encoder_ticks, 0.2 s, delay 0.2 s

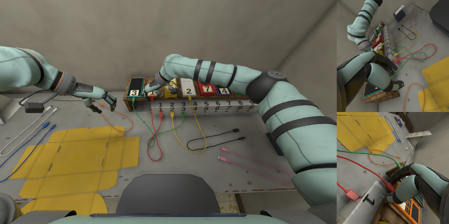R joints 86 30 -72 81 113 -61 -14, 502 76 126, 10 0 -99, -2 100 0, 29, tips 13 19 104, 20 59 105, 7 63 105. L joints 70 98 -57 130 134 -59 -11, 366 224 217, 0 0 -100, -33 94 0, 29, tips 13 -19 104, 19 -60 105, 5 -60 106. Torso joints 266. Base. Head 0 48. Camera 124 1 534, 59 0 -81, 0 -100 0
3028,2386,1225,2964,3338,1351,1892,29,13,19,104,20,59,105,7,63,105,2846,3167,1395,3532,3576,1372,1928,29,13,-19,104,19,-60,105,5,-60,106,266,0,0,2048,2047,2595

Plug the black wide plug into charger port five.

3060,2405,1233,2994,3380,1321,1939,28,14,19,105,20,59,105,5,60,105,2847,3167,1396,3533,3576,1372,1928,29,14,-18,105,19,-60,105,5,-60,106,266,0,0,2048,2047,2595
